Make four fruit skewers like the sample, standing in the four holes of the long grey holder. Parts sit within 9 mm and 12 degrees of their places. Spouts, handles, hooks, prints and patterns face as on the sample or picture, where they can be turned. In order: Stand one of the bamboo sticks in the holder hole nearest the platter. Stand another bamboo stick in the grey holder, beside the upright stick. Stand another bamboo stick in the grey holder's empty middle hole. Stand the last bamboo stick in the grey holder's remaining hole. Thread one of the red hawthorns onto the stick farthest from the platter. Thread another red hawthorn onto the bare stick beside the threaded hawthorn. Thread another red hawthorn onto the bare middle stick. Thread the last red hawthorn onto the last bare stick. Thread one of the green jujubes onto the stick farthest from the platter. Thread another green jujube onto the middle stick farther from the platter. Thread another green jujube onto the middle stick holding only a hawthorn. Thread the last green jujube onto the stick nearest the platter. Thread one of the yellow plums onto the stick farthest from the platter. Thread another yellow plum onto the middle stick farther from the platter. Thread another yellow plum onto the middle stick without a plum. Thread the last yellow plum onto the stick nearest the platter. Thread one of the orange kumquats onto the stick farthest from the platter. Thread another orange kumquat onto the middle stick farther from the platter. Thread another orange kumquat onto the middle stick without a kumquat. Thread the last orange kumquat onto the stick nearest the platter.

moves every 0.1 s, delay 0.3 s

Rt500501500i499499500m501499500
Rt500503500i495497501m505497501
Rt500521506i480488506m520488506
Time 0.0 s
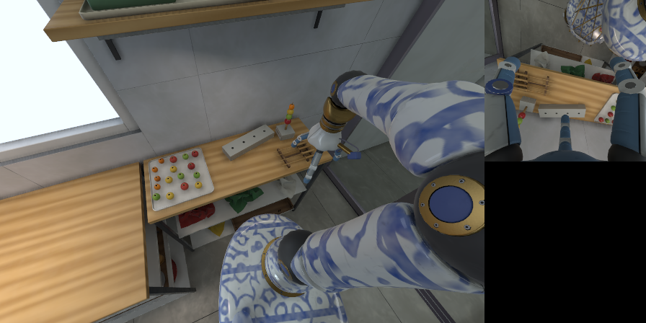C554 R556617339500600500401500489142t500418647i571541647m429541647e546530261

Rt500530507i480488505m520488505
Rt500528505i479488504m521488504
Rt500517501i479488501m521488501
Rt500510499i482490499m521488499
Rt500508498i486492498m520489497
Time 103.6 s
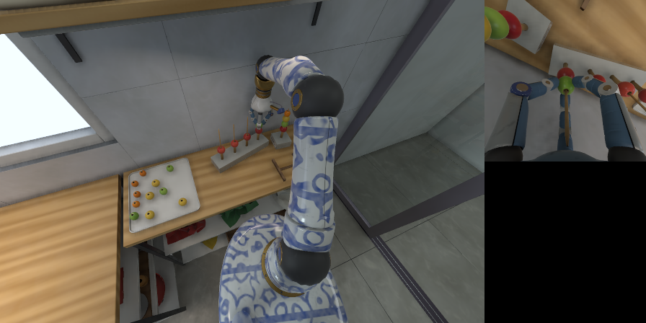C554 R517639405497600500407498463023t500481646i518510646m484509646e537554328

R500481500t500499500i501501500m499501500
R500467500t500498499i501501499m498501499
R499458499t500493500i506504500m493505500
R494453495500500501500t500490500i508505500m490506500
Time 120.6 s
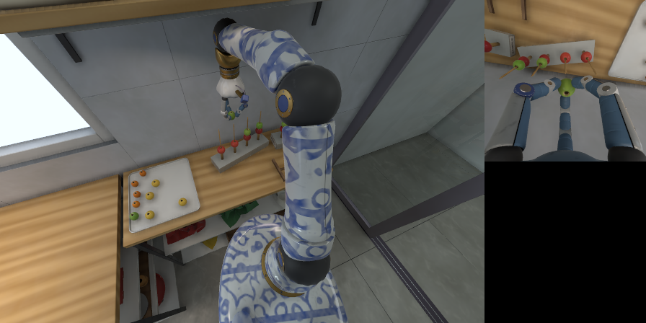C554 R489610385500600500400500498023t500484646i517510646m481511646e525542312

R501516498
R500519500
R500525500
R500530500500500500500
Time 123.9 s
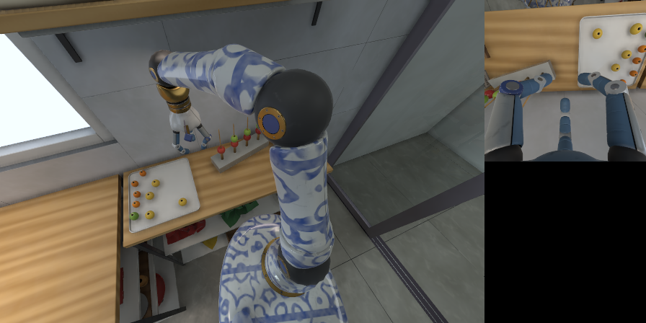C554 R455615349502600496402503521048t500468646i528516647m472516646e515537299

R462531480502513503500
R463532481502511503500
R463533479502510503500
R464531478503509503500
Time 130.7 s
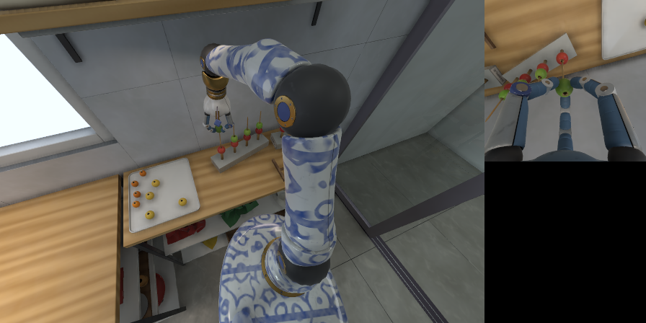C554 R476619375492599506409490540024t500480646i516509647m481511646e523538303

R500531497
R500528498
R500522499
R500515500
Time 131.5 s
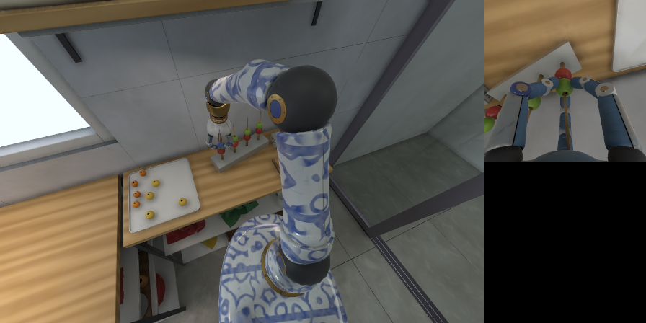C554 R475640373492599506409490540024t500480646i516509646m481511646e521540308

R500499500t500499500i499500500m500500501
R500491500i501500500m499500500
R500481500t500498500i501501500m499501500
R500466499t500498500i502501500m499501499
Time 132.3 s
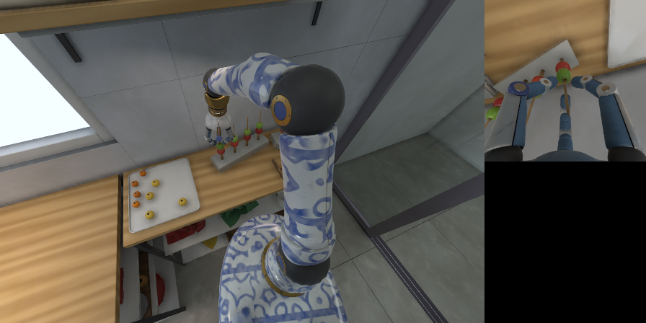C554 R475629373492599506409490540029t500477646i518510647m480512646e522538305

R472504461499504501500
R469514458499504500500i502501500
R468518458499502500500
R469521459499498499500
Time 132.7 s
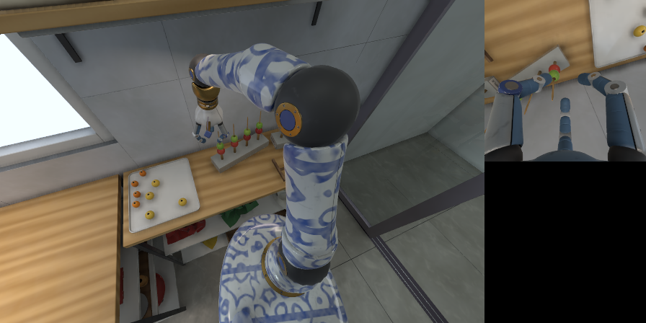C554 R469620363492599506410490543049t500467646i528516647m472516646e522535298

R471523461498495499500
R472528462498491498500
R473532464498488497500
R475535466498486497500
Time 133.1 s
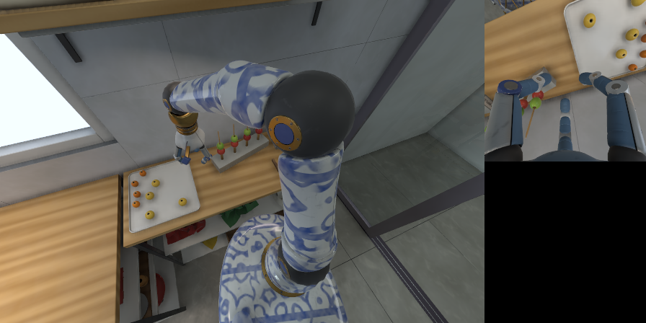C554 R455628345493600505410491544051t500467646i529517647m471516646e519534293

R478537469498486496500
R482540474499488497500
R486541481499491498500
R493534489499494499500
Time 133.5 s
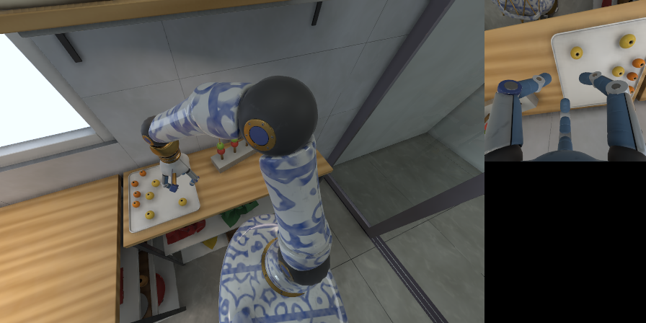C554 R445642329497600502404497527051t500467646i529517647m471516646e511537296

R497525496
R500513499
hold
R500499500
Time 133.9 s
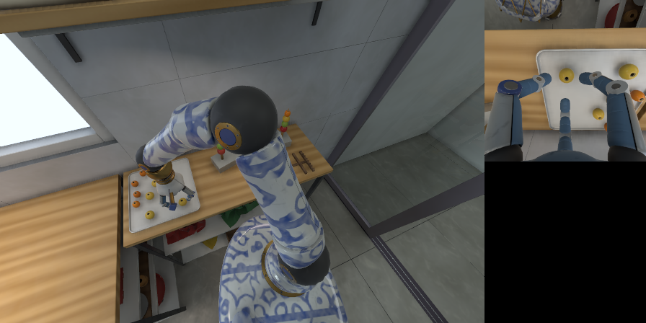C554 R440658321501600500401501515051t500467646i529517647m471516646e501543301

hold
hold
hold
R500506501t500504501i495497500m504498501
R499512501
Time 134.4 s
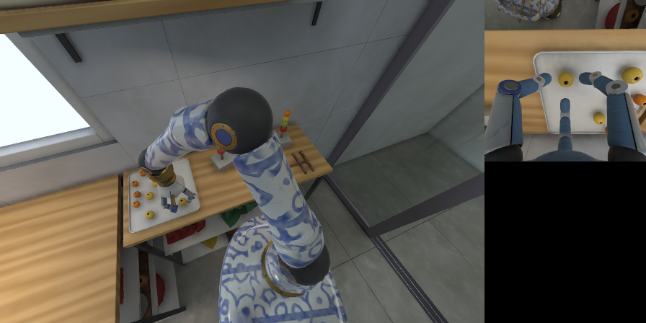C554 R440660321500600500401500515051t500467646i529517647m471516646e499545302

R498514501t500504500i495497500m504498500
R499512501t500506500i495497500m506497500
R499509501t500506500i495497500m505497500
R500506500t500505500i495497500m505497500
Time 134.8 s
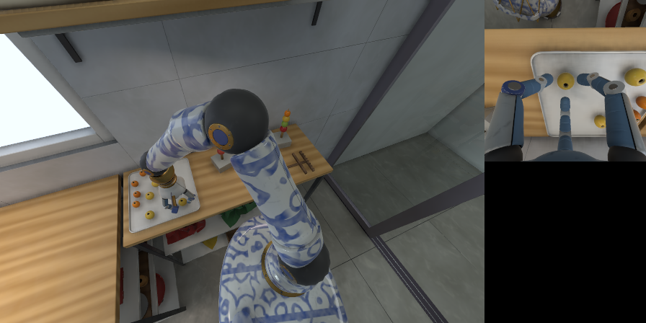C554 R439664322500600500401500515043t500470647i525514647m474515647e498546303

R500503500t500505500i495497500m505497500
Rt500505500i495497500m505497500
Rt500503499i496498498m504498498
Rt500506497i492496496m508495496
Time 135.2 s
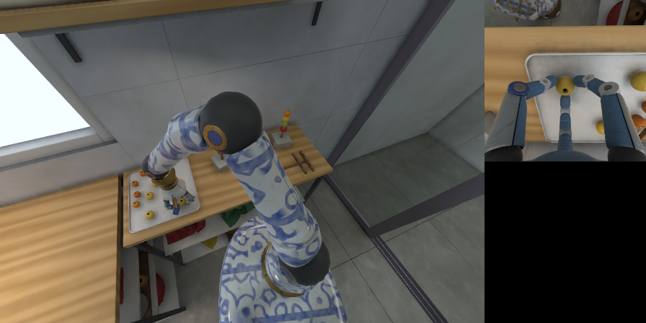C554 R439667322500600500401500515031t500476647i520511647m480512647e496548305

Rt500508496i490494494m511494494
Rm510494495
R500498500t500507497
R500491500
R502482501500499500500i491495496m509495496
R511474509500497499500
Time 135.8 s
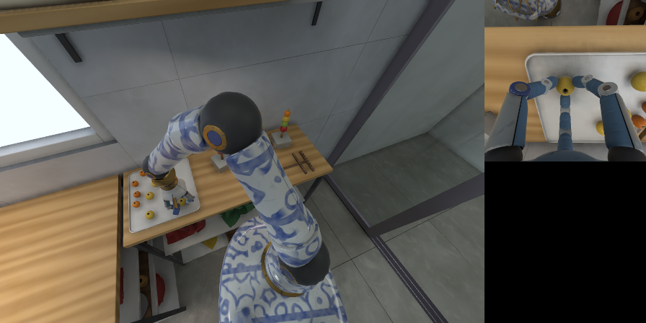C554 R439668322500600500401500515027t500478646i518510646m481511647e496548305

R520468518499495498500
R526465524499493497500
R529463526499492497500
R530464526499491497500
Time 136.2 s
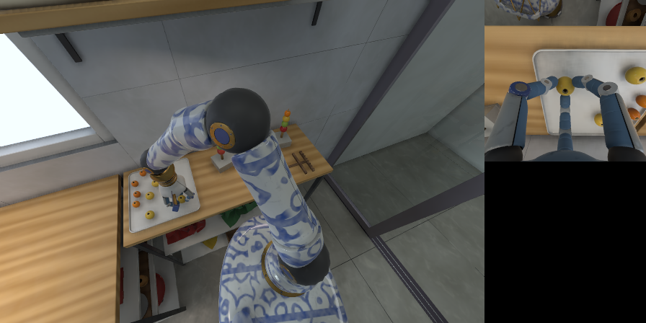C554 R441660324501600500401500513027t500478646i518510646m481511647e500545303

R531465526499491497500
R531465527499490497500
R531465528499490497500
R531467528499490497500
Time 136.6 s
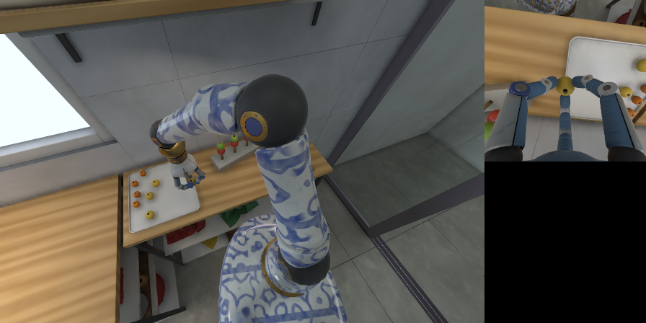C554 R453645335504600499400504501027t500478646i518510646m481511647e511539301

R532468529499490497500
R533470530500490497500
R533472531500489498500
R534475532499489499500
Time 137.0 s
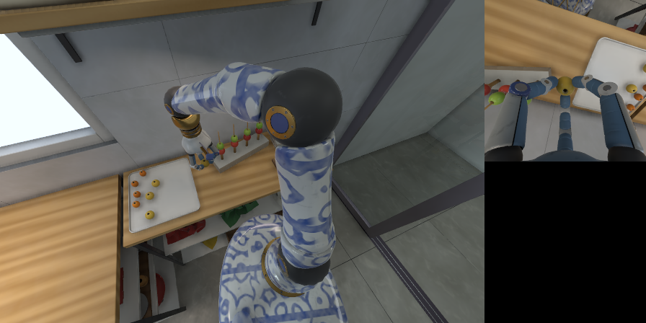C554 R466630347507600499401507486027t500478646i518510646m481511647e519536298

R535478534499490500500
R535482536500492501500
R535487538501494502500
R534492540501496503500
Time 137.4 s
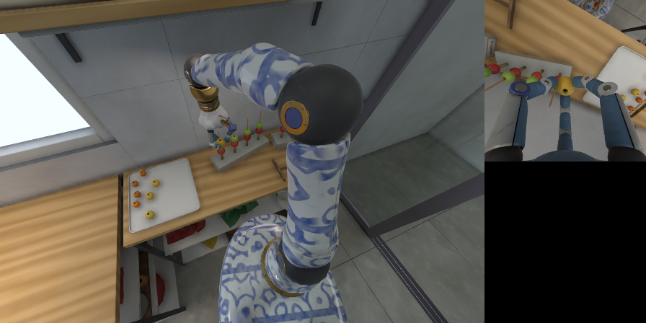C554 R481617361509600499405509470027t500478646i518510646m481511646e524535299

R534495542500497503500
R534497543500498503500
R533498542501498503500
R531498541501498503500
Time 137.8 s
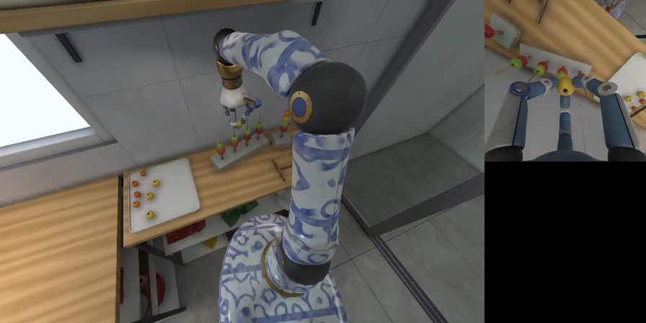C554 R496611378506600500408505461027t500478646i518510646m481511647e529538305

R528499538501498502500
R521500529501498501500
R514499519501498500500
R506499509
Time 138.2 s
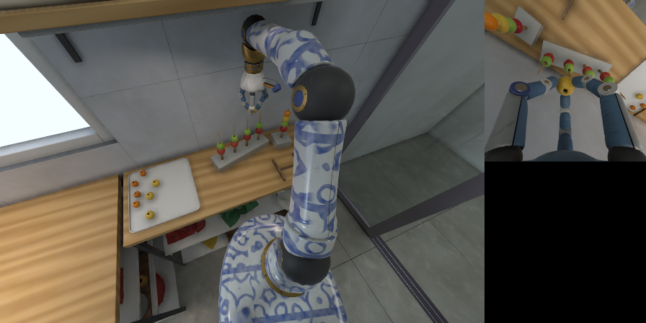C554 R510610396501600499409500458027t500478646i518510646m481511647e533546319

R501500503
hold
hold
R502504498
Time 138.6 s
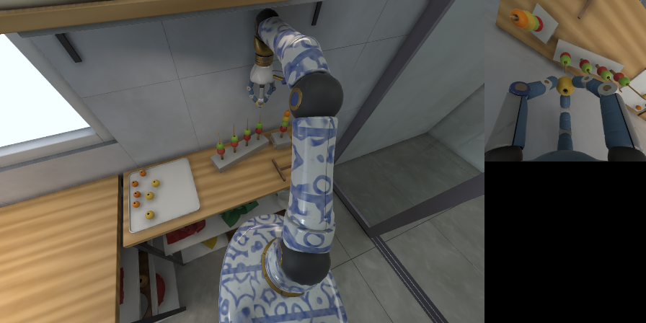C554 R516610406500600500410500456027t500478646i518510646m481511646e535552326

R505509496
R505512497
R503513498
R501515499m510496496
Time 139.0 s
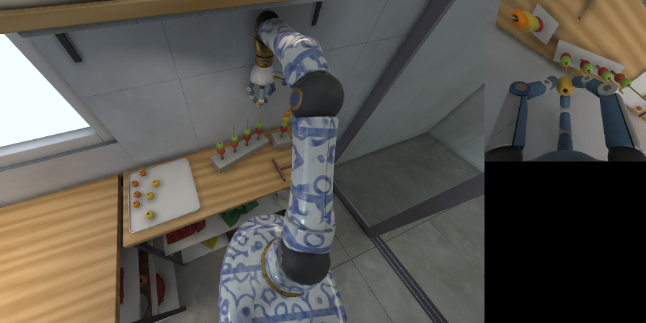C554 R517611405500600500410500456027t500478646i518510646m481511647e535552326

R500517500
R500523500
R500528500
R500529500
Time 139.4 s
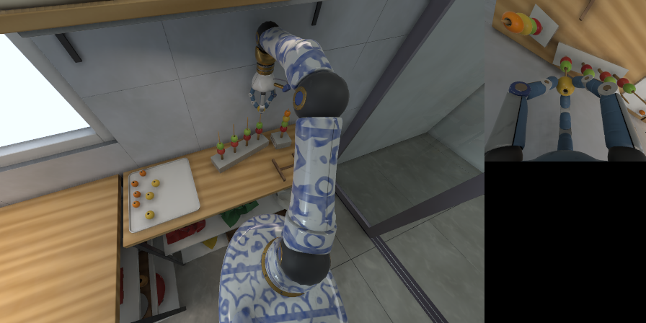C554 R518617405500600500410500456027t500479646i518510646m482511646e536551325

R500527500
R500521500
R500514500
R500508500
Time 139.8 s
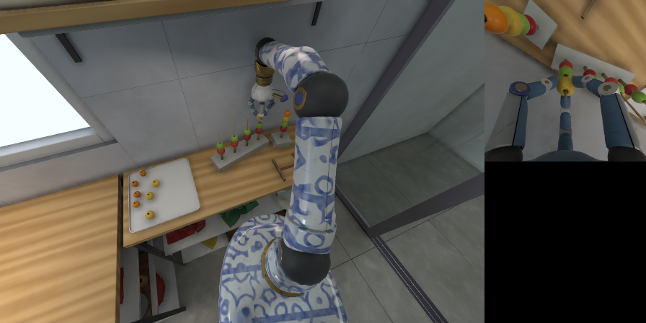C554 R518628405500600500410500456027t500479646i518510646m482511646e537552326

hold
hold
R500501500t500503498i495498498m504497498
R500498500t500499500i499500500m500499500
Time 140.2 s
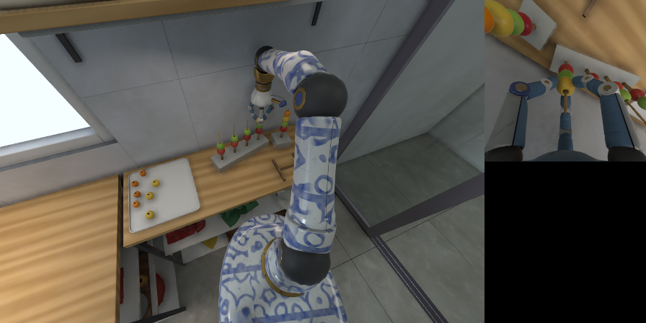C554 R518632405500600501410500456027t500479646i519510646m482511646e537553327

R500491500i501500500m499500500
R500480500t500499500i501501500m499501500
R499466499t500498500i502501500m499502500
R496458497501500499500t500494500i505503500m495503500
R481461488501502497500t500490500i509505500m491505500
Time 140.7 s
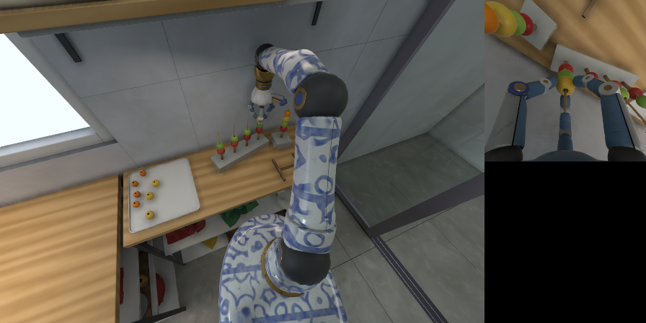C554 R518629404500600500410500456030t500477646i520511647m480511647e537552326

R465471479501504496500
R456479474501506495500
R453483473501507495500
R452489473501509496500
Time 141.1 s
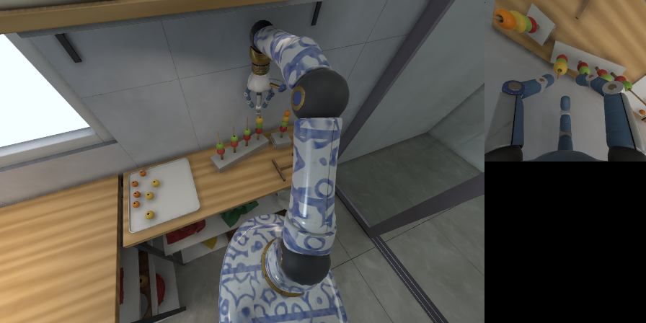C554 R512614401503600502410503458044t500469646i526515646m475515647e534549322

R452494474501510496500
R451500474501511496500
R450505475501512497500
R452510476501514498500
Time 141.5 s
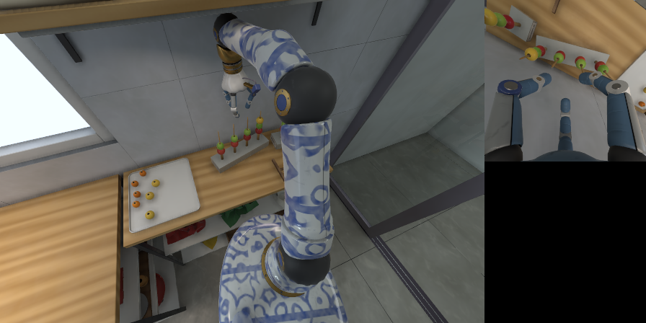C554 R492607389510599503406511469051t500467646i529516646m471517647e525544315

R452514476501515499500
R453518477501514501500
R454521478501514502500
R455522478501513502500
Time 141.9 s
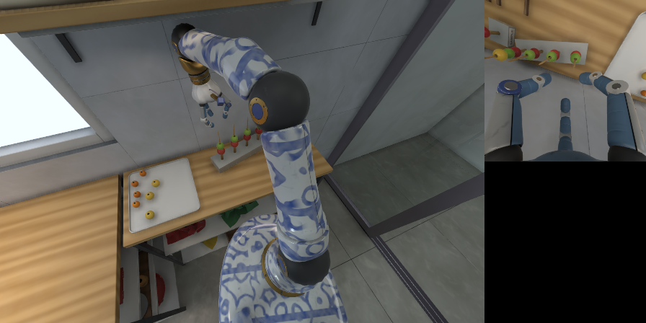C554 R471610378516599503402516488051t500467646i529516646m471517647e515545313

R455523479501513503500
R456523479501512504500
R457524478500511504500
R456524477500511504500
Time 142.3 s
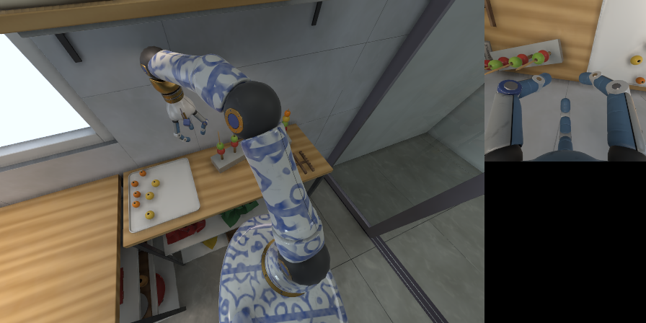C554 R451619368515599501401515509051t500467646i529516646m471517647e504549313

R456525477501510505500
R458525478501509505500
R459526478501508505500
R459530478501506505500
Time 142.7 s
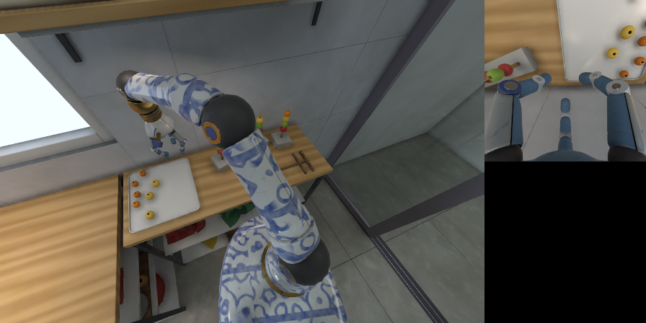C554 R432630358510600500404510526051t500467646i529516646m471517647e494555313

R463532479500505505500
R470537484500504504500
R478540488500503503500
R488534493
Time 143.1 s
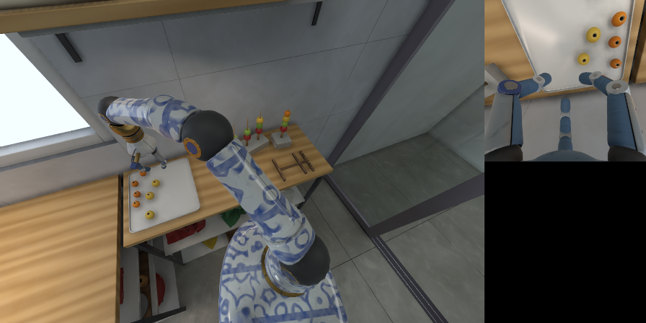C554 R414643348504600500407504537051t500467646i529516646m471517647e484562311

R496524498501500502500
R500513500
hold
hold
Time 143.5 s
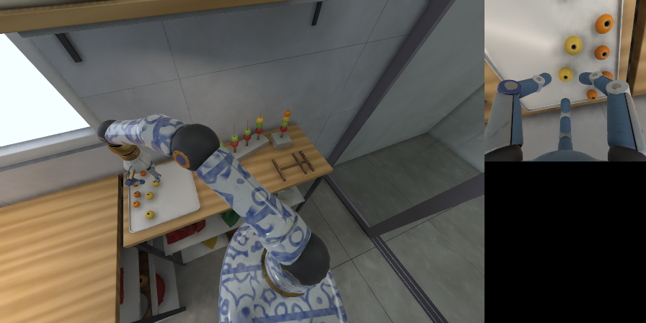C554 R406658343501600500408501540051t500467646i529516646m471517647e477570311

hold
R500506500t500502500i498499500m502498500
R500512500t500504500i496498500m504497500
R500515500i496498500
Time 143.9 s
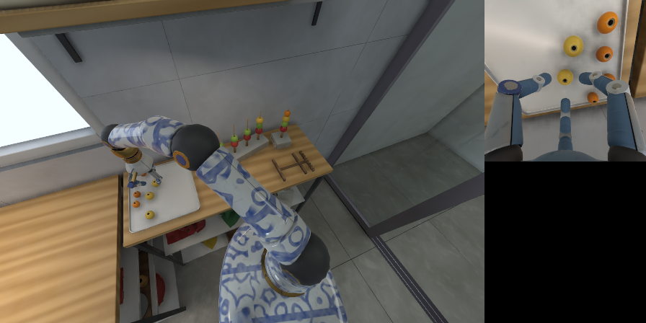C554 R406660343500600501408499540051t500467646i529516646m471517647e476570311

R500514500t500504500i496498500m504498500
R500510500t500504500i496498500m504498500
R500506501i496498500m504498500
R500503501t500504500i496498500m504497500
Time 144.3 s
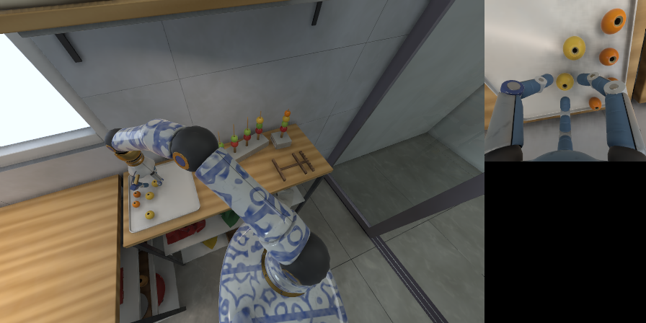C554 R406665343500600500408500540043t500470646i526515646m475514647e475572311

Rt500504501i496498500m504497500
Ri496498500m504497500
Rt500504500i496498500m505498500
Rt500502499i498499499m503499499
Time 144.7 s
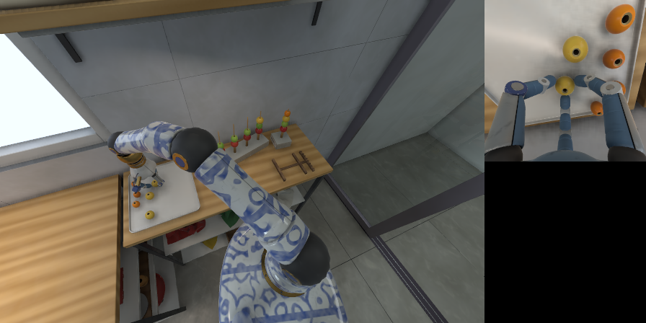C554 R406668343500600500408500540033t500475646i521512646m479512647e475573312

Rt500505498i494496497m506496497
R500498500t500508497i490494495m510494495
R500490499t500508497
R503481501i491495496
R514472508500498499500t500504498i494497498m506496497
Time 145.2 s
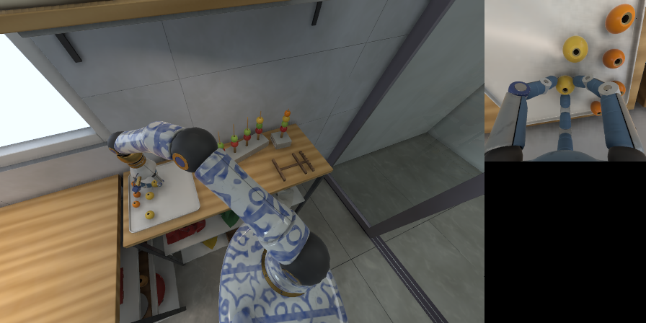C554 R406668343500600501408499540029t500477647i519511647m481511647e475573312

R526467515500497498500
R534465519501496497500t500505498i494497497
R537465521501496497500
R538466523501496497500t500506498i493496497m507496497
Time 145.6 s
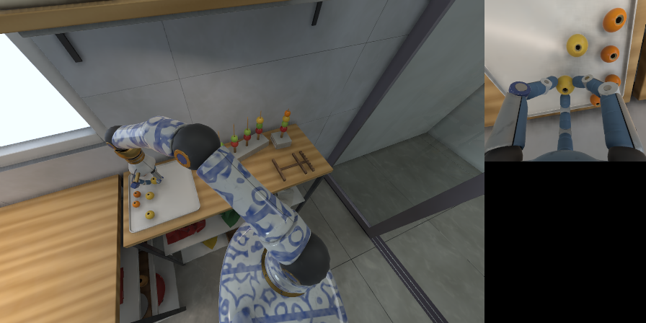C554 R408660345500600501408500539027t500478646i519511646m482510647e478569312

R539467524501495497500i492496497m509495496
R539469525501495497500t500507497
R540470526501496498500i491495496
R541472526500496498500
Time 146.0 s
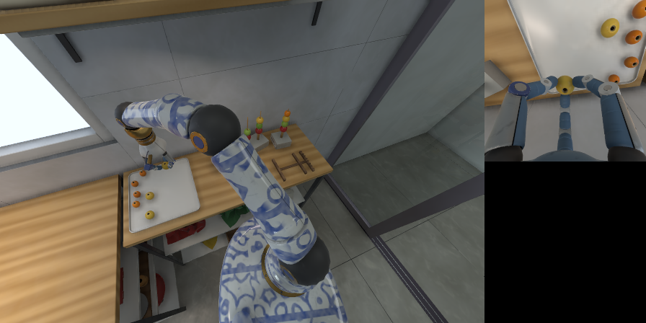C554 R423645354503600503406502533027t500478646i519511646m482510646e489558312

R542473527500495498500t500505498i493496497m507496496
R542475527500495498500i494497498m506496497
R543477527500495499500t500504498
R545480527500494500500
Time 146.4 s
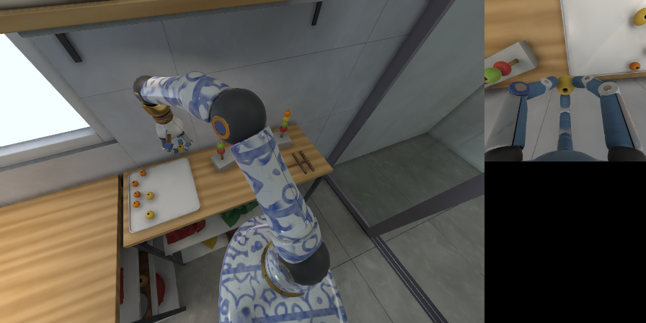C554 R441632365505600504404504527027t500478646i519511646m482510646e500551313

R546483527499494500500m506497497
R548485526498494501500
R549486525498493502500t500506499i493496497m508496497
R550486522498493502500t500506498i492495496m508495496
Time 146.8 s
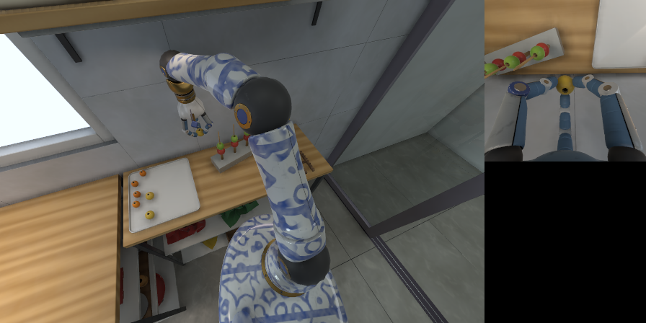C554 R459622378506600505402505518027t500478646i519511646m482510646e510547314

R550487520498493502500t500507498i491495496m509495496
R550487518498493501500
R547487515498494501500
R535491510499495501500
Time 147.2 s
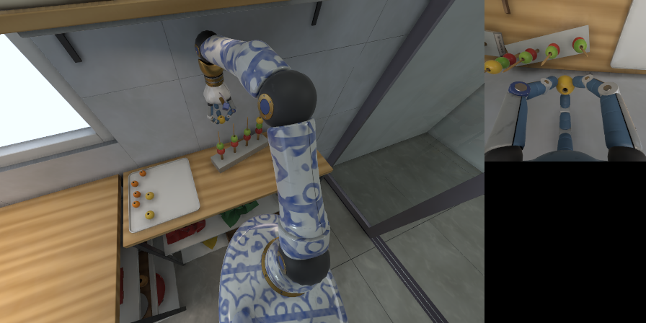C554 R480615389502600502400502508027t500478646i519511646m482510646e520546317

R525494507500497500500t500504498i494497497m506497497
R512496504
hold
R500500500i494497498m506497498
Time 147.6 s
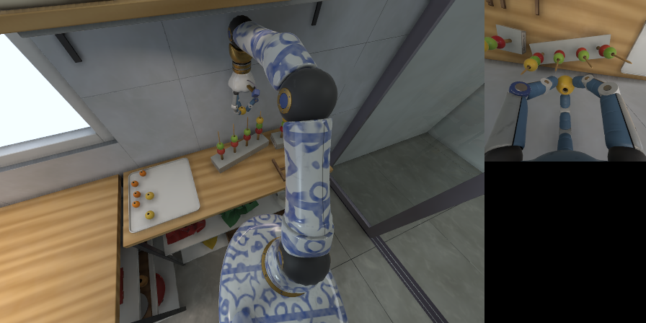C554 R499610395499600500400499499026t500478646i519511646m482510646e528546319

hold
R501501499
R502504497
R503508495500500499500
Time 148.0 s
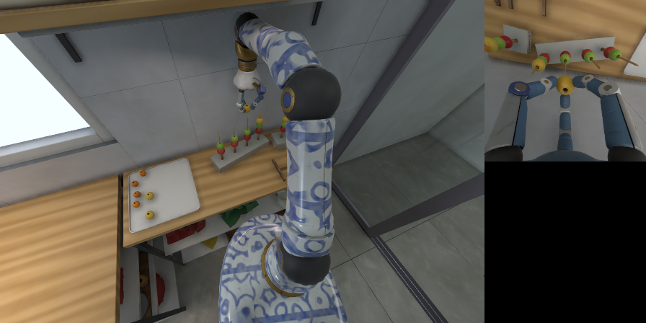C554 R502610396500600500400500498027t500478646i519511646m482510646e529546319

R502512495
R501514497
R501515499
R501516500
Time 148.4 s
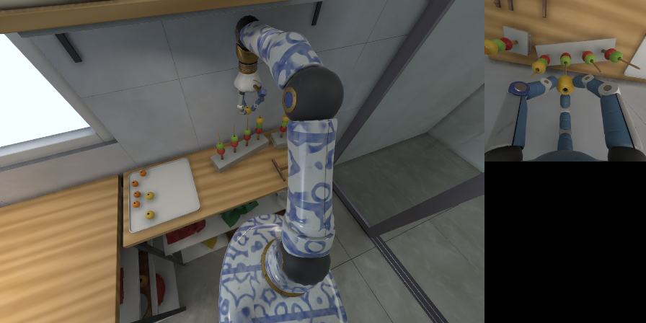C554 R503612395501600500400501498027t500478646i519511646m482510646e529545318

R500522500
R500527500t500505498i492495496m507495496
R500529500t500506498m508495496
R500526500i491495496m509495496
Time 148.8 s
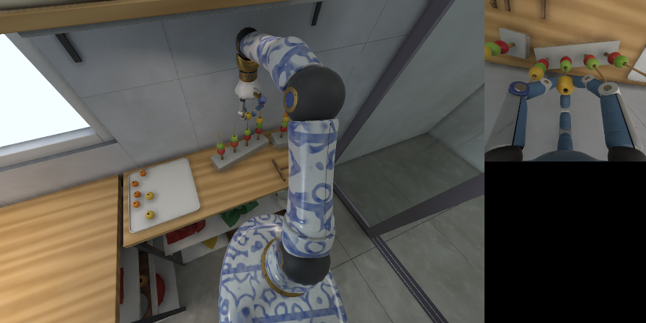C554 R504618394501600500400501498027t500478646i519511646m482510646e530545318

R499521500
R499515500m508496497
hold
hold
